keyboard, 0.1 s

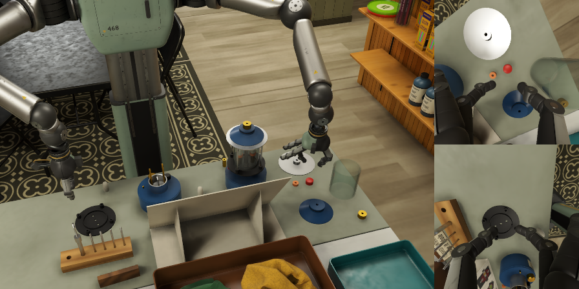R -493 1011 1025, 0 100 0, -20 0 98, 30, tips 0 -25 145, 23 103 129, 0 23 147, -23 103 129. L 311 1027 1166, 2 99 17, 94 4 -35, 38, tips 0 29 145, 23 -102 129, 0 -27 146, -23 -100 132. Base. Camera 1146, -1 63 78, 100 2 0

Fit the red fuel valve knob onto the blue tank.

L> d1 f7 w2
